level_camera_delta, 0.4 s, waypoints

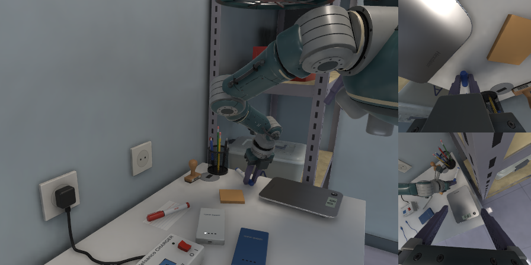R 410 141 821, -40 90 14, 84 30 46, 80. L 180 418 876, -11 91 41, -96 0 -27, 18. Camera 434, 0 28 96, 100 -2 0

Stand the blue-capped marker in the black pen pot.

L500488500500501500482
